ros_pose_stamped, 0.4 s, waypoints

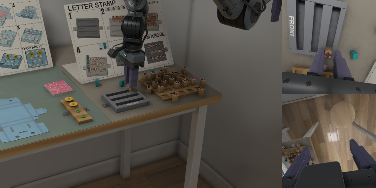R 617 -31 317, 0 0 -100, 0 -100 0, 94. L 220 270 51, 0 0 -100, 0 100 0, 24. Base. Camera -544 -1035 794, 47 75 -46, 86 -50 5
right_pose: {position: {x: 0.6171, y: -0.0309, z: 0.3170}, orientation: {x: -1.000, y: 0.000, z: 0.000, w: 0.000}}
right_gripper: {position: 0.0940}
left_pose: {position: {x: 0.2195, y: 0.2700, z: 0.0514}, orientation: {x: -0.002, y: -1.000, z: -0.001, w: 0.002}}
left_gripper: {position: 0.0238}
base: {forward: 0.0000, left: 0.0000, turn_left: 0.000}

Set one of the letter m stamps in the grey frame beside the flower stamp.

right_pose: {position: {x: 0.6171, y: -0.0311, z: 0.3167}, orientation: {x: -1.000, y: 0.000, z: 0.000, w: 0.000}}
left_pose: {position: {x: 0.3783, y: 0.2911, z: 0.0641}, orientation: {x: -0.002, y: -1.000, z: -0.002, w: 0.003}}
base: {forward: -0.0001, left: 0.0000, turn_left: 0.000}
